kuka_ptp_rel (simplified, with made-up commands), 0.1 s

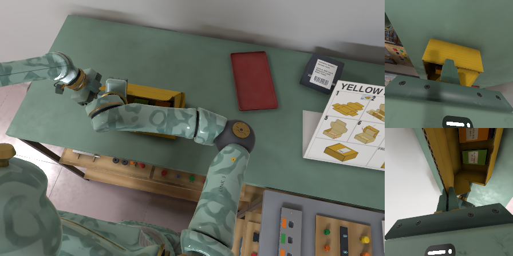R joints 89 13 -81 113 74 -109 35, 504 49 231, 67 23 -70, -72 0 -69, 2. L joints 99 40 -112 88 132 -57 -40, 534 144 85, 1 -49 -87, 100 3 0, 0. Torso joints 303. Base. Camera 141 -232 903, 40 8 -92, 20 -98 0

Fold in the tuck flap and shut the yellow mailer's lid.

R: PTP_REL {A1 -0.89, A2 -0.12, A3 -2.10, A4 1.54, A5 -4.97, A6 -1.23, A7 2.01}
R: GRIP(0.0)
L: PTP_REL {A1 -0.02, A2 -0.02, A3 0.01, A4 -0.06, A5 0.04, A6 -0.02, A7 -0.04}
